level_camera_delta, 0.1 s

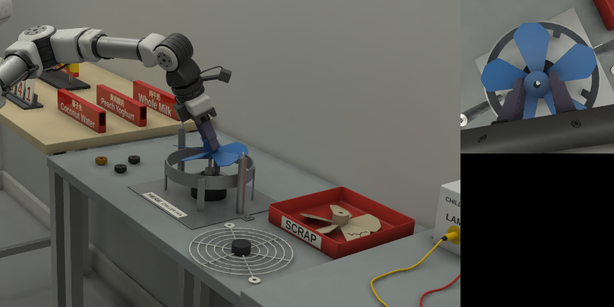R -17 535 1622, 38 91 15, 38 0 -93, 33. Camera 667, 2 33 94, 100 -5 0

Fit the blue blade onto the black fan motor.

R500503500500500500489
